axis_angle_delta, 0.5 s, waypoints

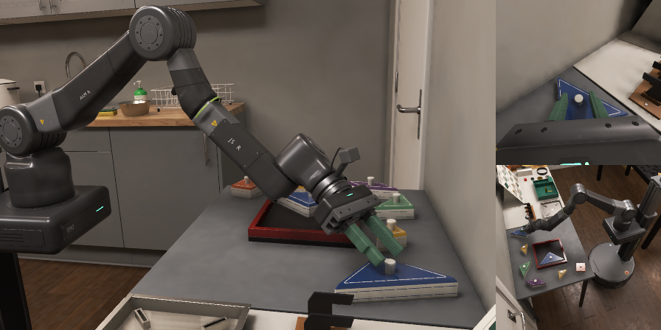R 851 -230 66, 62 -53 -57, -65 -76 0, 40. Base. Camera 770 -895 387, -20 95 -25, 98 19 -5

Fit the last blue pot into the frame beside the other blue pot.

position: 0.6 -0.5 -1.2; rotation: 0.29 -0.88 0.38 0.1; gripper: 3.0
base: 0.0 0.0 0.0
